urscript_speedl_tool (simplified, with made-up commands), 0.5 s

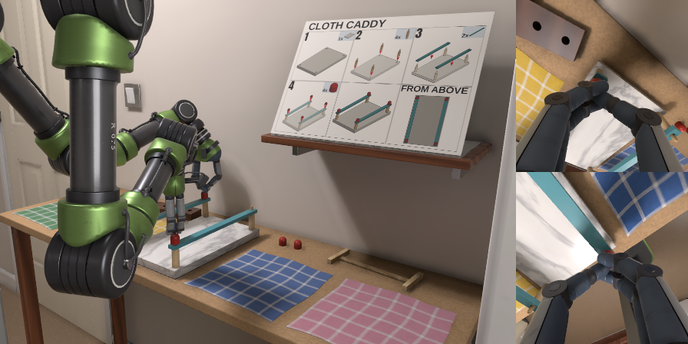R -196 383 978, 0 100 0, 37 0 -93, 0, tips 0 0 142, 12 3 144, -12 2 145. L -155 383 1321, 0 100 1, 100 0 -8, 0, tips 0 -2 140, 12 -1 144, -12 -2 144. Base. Camera 501, 0 24 97, 100 -1 0

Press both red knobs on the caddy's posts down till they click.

right: speedl(in_tool([0.000, 0.000, 0.000, 0.00, 0.00, 0.00]), a=5)
right: rq_move(255)
right: set_thumb([0.000, -0.017, 0.015])
right: set_index([0.000, 0.015, 0.008])
right: set_middle([0.000, 0.013, 0.010])
left: speedl(in_tool([0.000, 0.000, 0.000, 0.00, 0.00, 0.00]), a=5)
left: rq_move(255)
left: set_thumb([0.000, -0.001, 0.002])
left: set_index([0.000, 0.000, 0.000])
left: set_middle([0.000, 0.000, 0.000])
set_base([0.000, 0.000, 0.000])
